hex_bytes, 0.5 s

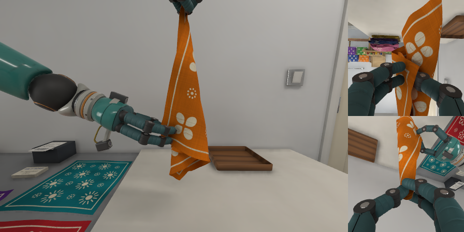R 25 -173 256, -13 88 46, -91 8 -41, 0, tips 0 -4 143, 12 2 144, -12 7 146. L -13 72 255, 93 36 2, -1 -2 100, 1, tips 0 9 144, 12 -9 145, -12 -9 145. Base. Head 0 8. Camera 1083, 0 14 99, 100 0 0

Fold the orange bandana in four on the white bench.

800800800800800800FFF800800800800800800800800800800800800800800800F6A8008158048008008008007F880C800800800800800
